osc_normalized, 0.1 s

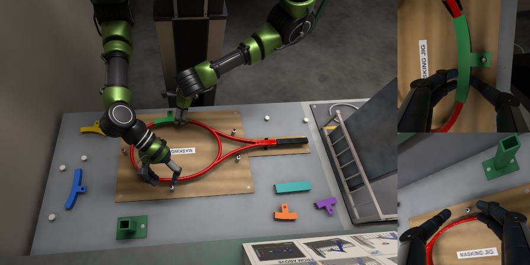R 430 -112 139, 43 13 -89, -18 -96 -23, 43, tips 0 -31 146, 12 30 147, -12 29 147. L 159 -61 47, 24 -22 -95, -96 9 -26, 18, tips 0 18 145, 12 -17 147, -12 -16 147. Base. Camera 629 -35 825, -46 5 -89, 7 100 2

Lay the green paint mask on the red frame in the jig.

[0.062, -0.145, -0.011, -0.016, 0.033, -0.126, 0.20, 0.000, 0.000, 0.000, 0.000, 0.000, 0.000, 0.000, 0.000, 0.000, 0.002, -0.001, 0.033, 0.000, 0.000, 0.000, 0.63, 0.000, 0.011, 0.001, 0.000, -0.009, 0.001, 0.000, -0.012, 0.001, 0.000, 0.000, 0.000]
